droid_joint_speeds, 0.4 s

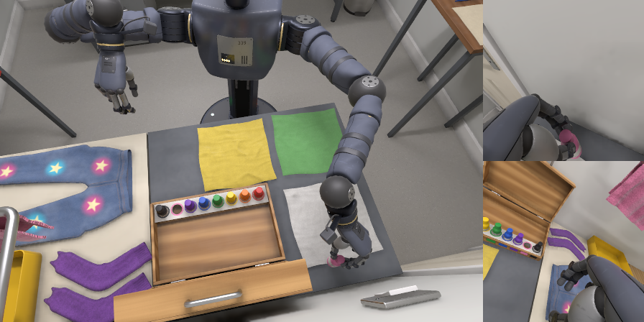R joints 119 60 -73 118 91 -101 57, 440 -240 273, 0 0 -100, 100 0 0, 38, tips 15 20 125, 24 73 125, 6 73 125, -10 40 66, -22 39 59. L joints 103 34 -102 56 63 -72 101, 765 365 116, 35 -15 -93, -39 -92 0, 13, tips 15 -31 124, 23 -59 125, 7 -60 125, -10 -43 56, -22 -42 51. Torso joints 518. Base. Camera 852 120 863, -41 -6 -91, -12 99 -1

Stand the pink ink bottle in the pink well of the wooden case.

[0.00, 0.00, 0.00, 0.00, 0.00, 0.00, 0.00, 0.61, 0.000, 0.000, 0.000, 0.000, 0.000, 0.000, 0.000, 0.000, 0.000, 0.000, 0.000, 0.000, 0.000, 0.000, 0.000, 0.12, 0.30, 0.08, 0.68, 0.01, -0.05, -0.09, 1.00, 0.000, 0.000, 0.000, 0.000, 0.000, 0.000, 0.000, 0.000, 0.000, 0.000, 0.000, 0.000, 0.000, 0.000, 0.000, 0.000, 0.000, 0.000, 0.000]
